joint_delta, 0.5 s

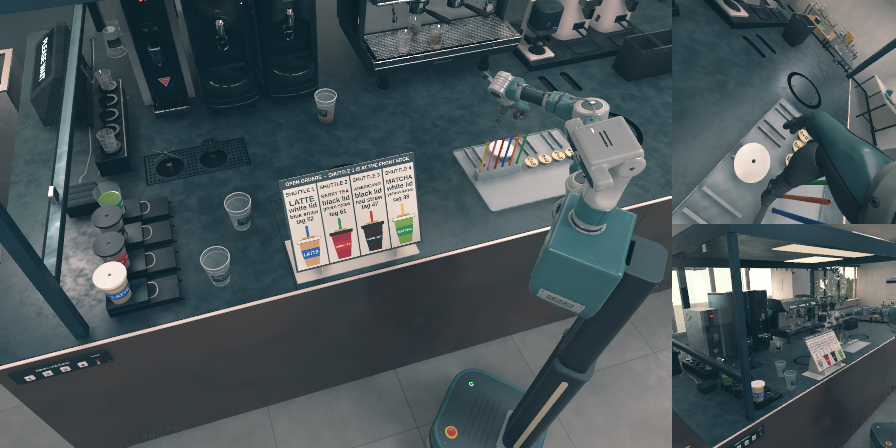R joints 68 82 -79 63 57 -89 109, 370 -722 169, 1 1 -100, -56 -83 -2, 96, tips 15 -11 123, 24 104 125, 6 105 125, -10 40 66, -22 39 60. Torso joints 851. Base. Camera 161 944 1438, 31 -56 -77, -87 -49 0

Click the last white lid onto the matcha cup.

R432443416412555636543500t500500500i500500499r500500500l501500500 T501 B500500500
